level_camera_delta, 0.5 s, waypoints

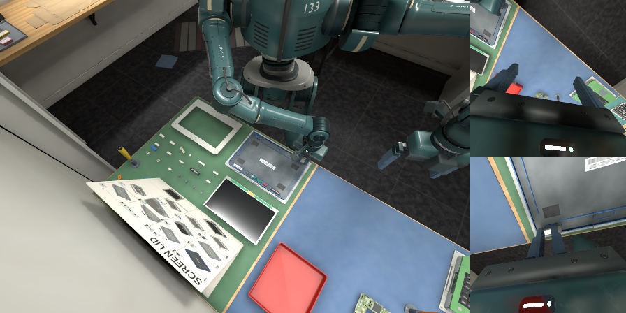R 236 771 391, 0 100 0, -80 0 60, 15. L 411 510 230, 1 100 0, 97 -1 -23, 110. Base. Camera 802, -4 88 47, 100 4 0

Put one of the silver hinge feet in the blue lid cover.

R499504500500500500485 L500500500
